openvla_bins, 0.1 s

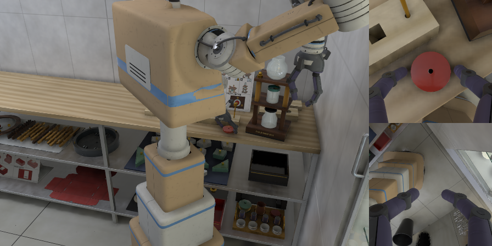R 352 -72 974, 0 87 50, 54 42 -73, 33, tips 0 -25 146, 0 24 147. L 218 27 1614, 36 58 74, 71 34 -61, 70, tips 0 44 146, 0 -43 147. Base. Camera 838, 0 -87 -49

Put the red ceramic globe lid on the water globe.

128 128 128 128 128 128 67 128 128 128 128 128 128 128 128 128 128 128 128 121 128 128 128 128 128 128 128 128 128
